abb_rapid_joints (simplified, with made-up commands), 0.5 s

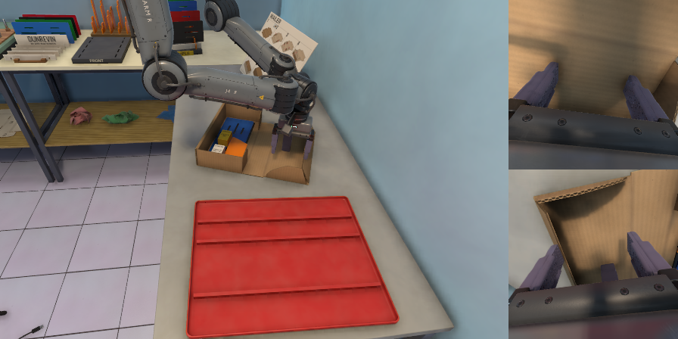R joints -1 3 -13 85 -33 -84 -35, 387 -141 63, -2 0 -100, -99 15 2, 92. L joints 11 -5 -37 61 -11 -73 39, 390 -10 15, -1 0 -100, 15 99 0, 94. Torso joints 620. Base. Camera 294 -920 657, -1 75 -66, 100 6 5
T_ROB_R: MoveAbsJ [-0.6,3.4,-13.3,85.1,-32.9,-83.6,-35.3], v10, fine, tool0;
T_ROB_R: g_MoveTo 91.5;
T_ROB_L: MoveAbsJ [11.3,-4.9,-37.1,61.3,-10.9,-73.3,38.8], v10, fine, tool0;
T_ROB_L: g_MoveTo 93.8;
Set_torso [620.0];
Set_base [0.0,0.0,0.0];

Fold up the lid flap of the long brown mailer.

T_ROB_R: MoveAbsJ [-0.1,2.7,-12.7,82.2,-33.3,-83.3,-36.1], v30, fine, tool0;
T_ROB_R: g_MoveTo 93.9;
T_ROB_L: MoveAbsJ [11.6,-5.1,-37.5,59.1,-10.1,-71.4,39.1], v20, fine, tool0;
T_ROB_L: g_MoveTo 94.0;
Set_torso [618.3];
Set_base [0.2,-0.1,0.0];
